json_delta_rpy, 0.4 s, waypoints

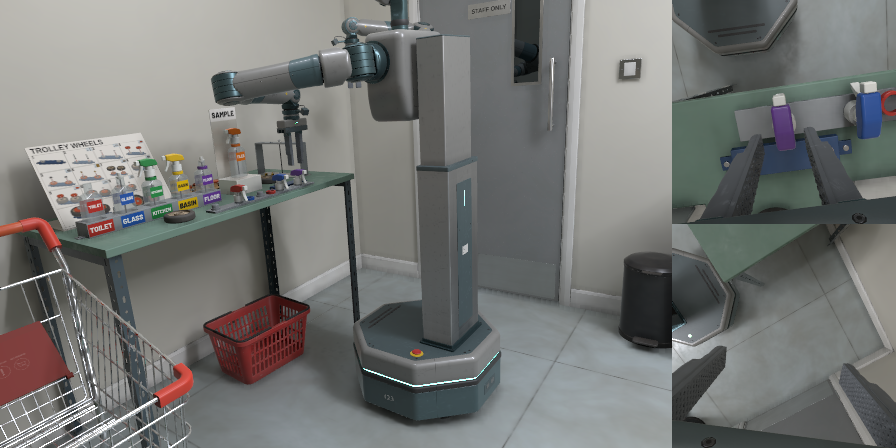R 512 -329 1217, 0 0 -100, 79 -61 0, 125. L 457 170 944, 0 0 -100, -2 100 0, 45. Base. Camera -933 1627 1222, 62 -74 -26, -78 -62 -8

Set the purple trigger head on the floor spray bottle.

{"right": {"position": {"x": 0.1, "y": -0.2, "z": -0.2}}, "left": {"position": {"x": -0.7, "y": 0.7, "z": -24.3}, "rotation": {"roll": 0.1, "pitch": 0.0, "yaw": -0.1}, "grip": 0.30}}
